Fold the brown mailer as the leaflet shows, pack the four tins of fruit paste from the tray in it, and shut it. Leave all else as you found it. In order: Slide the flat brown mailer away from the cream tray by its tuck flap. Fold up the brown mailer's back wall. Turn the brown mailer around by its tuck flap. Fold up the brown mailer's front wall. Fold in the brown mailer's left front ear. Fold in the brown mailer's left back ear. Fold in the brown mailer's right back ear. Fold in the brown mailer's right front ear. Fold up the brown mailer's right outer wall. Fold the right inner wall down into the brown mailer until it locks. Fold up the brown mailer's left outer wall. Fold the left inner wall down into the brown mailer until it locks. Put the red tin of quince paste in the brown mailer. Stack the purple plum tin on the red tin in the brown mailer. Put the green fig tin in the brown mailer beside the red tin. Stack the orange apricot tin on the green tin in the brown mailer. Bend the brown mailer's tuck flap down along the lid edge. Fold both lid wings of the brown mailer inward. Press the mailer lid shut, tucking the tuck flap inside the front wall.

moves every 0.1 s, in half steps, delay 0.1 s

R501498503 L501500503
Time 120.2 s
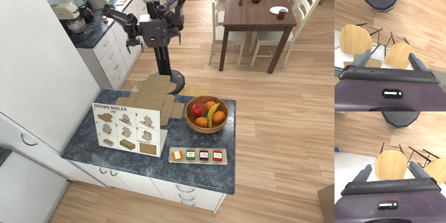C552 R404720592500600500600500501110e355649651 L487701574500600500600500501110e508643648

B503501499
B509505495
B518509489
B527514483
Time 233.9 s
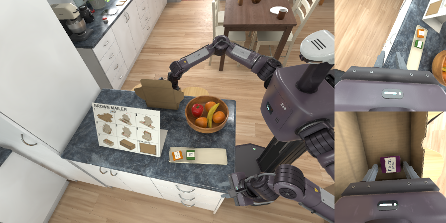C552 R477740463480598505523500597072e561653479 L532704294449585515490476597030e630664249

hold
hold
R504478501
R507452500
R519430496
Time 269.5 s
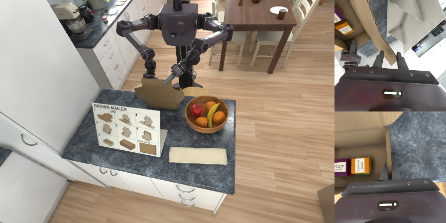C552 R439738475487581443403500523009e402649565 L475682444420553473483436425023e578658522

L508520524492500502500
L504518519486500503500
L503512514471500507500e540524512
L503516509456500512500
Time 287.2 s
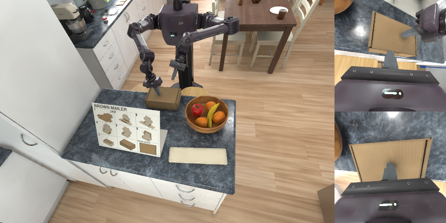C552 R458727463524595481406528519000e424650551 L484715485458573446410462520000e587650527

hold
L498498503500500500500
hold
hold
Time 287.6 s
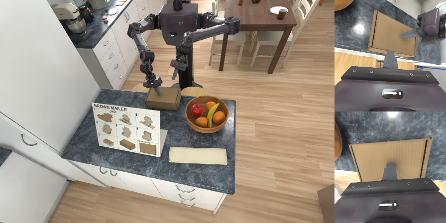C552 R458728463524595481406528519000e424650551 L484714484457573446410461519000e587650527

hold
R497488505 L516494494503502499540
R492472509500500500540 L535488483507504497540e531498515
R471454519494502498540 L556480470509506497540e542496523
R448444531489504498540 L569474464511506498540
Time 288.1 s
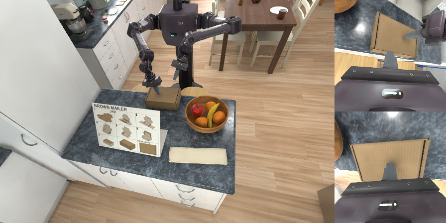C552 R457724464524595481406528519000e420647554 L489713481457575450410461519000e593650531

R430440537487506498540 L573472462512508496540
R424444543485508497540 L573472459512508496540
R420450548485508497540e419480576 L570474460512508496540
R420454552485506497540 L564478465511506495540
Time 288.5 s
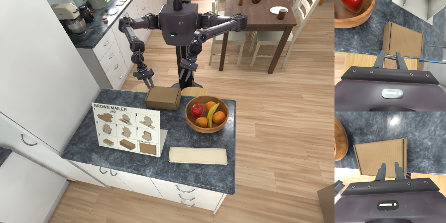C552 R441711472525592469408532521039e401641569 L506707472456580460410461521046e603651537

R424456557485506497540 L544484477507504497540
R426460561485506497540 L522492488504502498540
R435464555487506498535 L508496496501500498528
R448472542488504499500 L502498501
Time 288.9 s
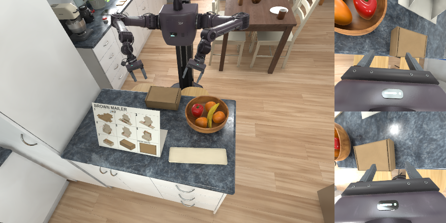C552 R425702484524587457409536521097e386643588 L514705468457583465410462521104e604651538

R470484523 L501498503500500500500
R489494509
R501498503500500500500
hold
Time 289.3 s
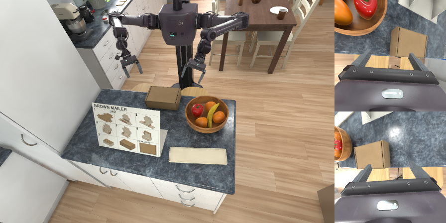C552 R419699488524585454410537521110e383644593 L514704468457583465410462522110e604650538

hold
hold
L501498503
hold
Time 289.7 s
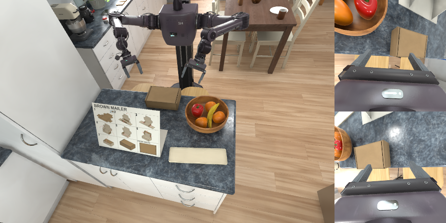C552 R419699488524585453410537521110e383644594 L514704468457583465410462521110e604650538

L503500499
hold
L502500501
hold
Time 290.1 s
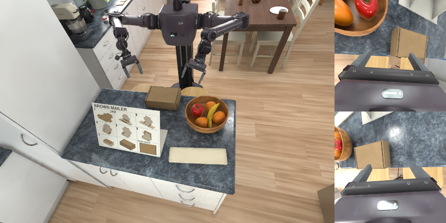C552 R419700488524585453410537521110e383644593 L514705467457583465410462522110e604651538

hold
hold
hold
hold
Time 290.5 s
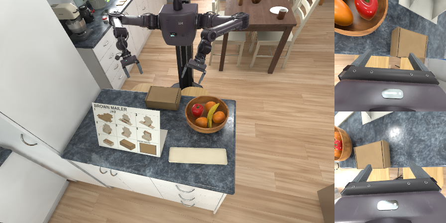C552 R419700488524585453410537521110e383644593 L514705467457583465410462521110e604651538

hold
hold
hold
hold
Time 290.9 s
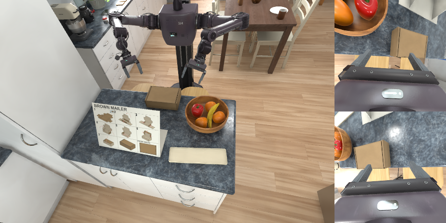C552 R419700488524585453410537521110e383644593 L514705467457583465410462521110e604651538

done
